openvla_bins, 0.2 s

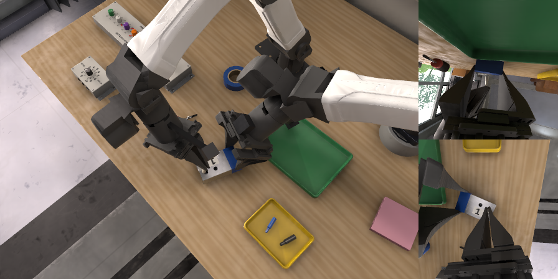R -9 52 690, 37 61 70, -57 75 -34, 4. L 55 35 739, -64 57 52, 38 82 -43, 50. Camera 706, -6 -44 -90

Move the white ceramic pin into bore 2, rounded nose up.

128 129 129 128 129 128 0 128 128 128 128 128 128 135
